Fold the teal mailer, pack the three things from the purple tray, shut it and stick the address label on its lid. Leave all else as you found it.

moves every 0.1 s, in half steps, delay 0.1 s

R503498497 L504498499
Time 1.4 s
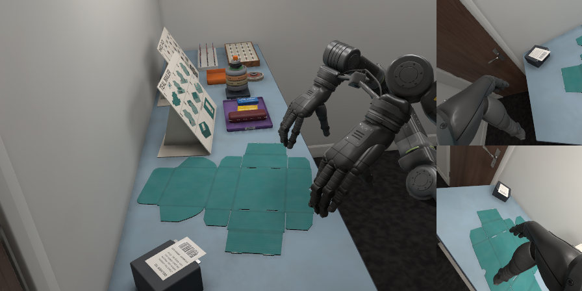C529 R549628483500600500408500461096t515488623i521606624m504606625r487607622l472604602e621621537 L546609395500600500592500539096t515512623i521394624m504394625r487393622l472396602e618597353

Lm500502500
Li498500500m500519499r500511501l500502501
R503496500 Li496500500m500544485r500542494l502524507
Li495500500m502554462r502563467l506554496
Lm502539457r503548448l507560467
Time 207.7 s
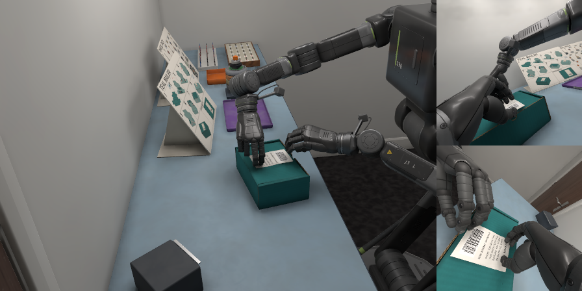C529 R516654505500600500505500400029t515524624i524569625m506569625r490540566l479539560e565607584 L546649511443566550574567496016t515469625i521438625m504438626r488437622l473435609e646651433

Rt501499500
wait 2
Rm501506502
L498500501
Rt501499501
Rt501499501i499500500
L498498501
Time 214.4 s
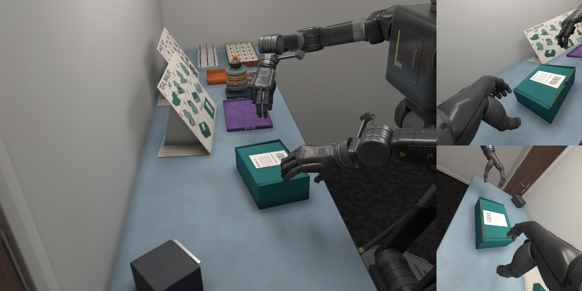C529 R529637551495599487463486408070t515504625i524589625m506589625r490540566l479539560e582607643 L542642462481589541592531476060t515491625i521416625m504416626r487416622l473413609e641594400

hold
hold
hold
hold
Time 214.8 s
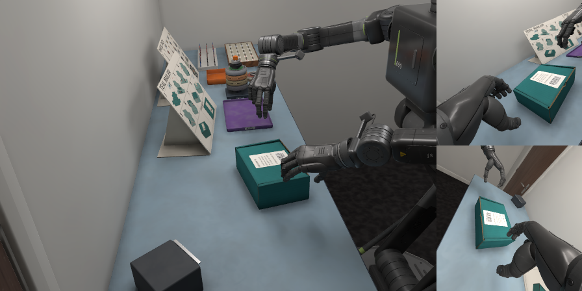C529 R528637551495599487463486408070t515504625i524589625m506589625r490540566l479539560e582607643 L542642462481589541592531476060t515491625i521416625m504416626r487416622l473413609e641594400

hold
hold
hold
hold
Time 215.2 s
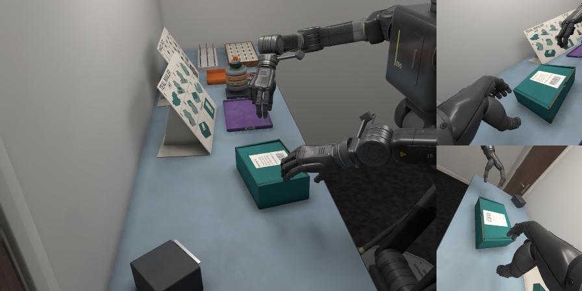C529 R529637551495599487463486408070t515504625i524589625m506589625r490540566l479539560e582607643 L542642462481589541592531476060t515491625i521416625m504416626r487416622l473413609e641594400

done
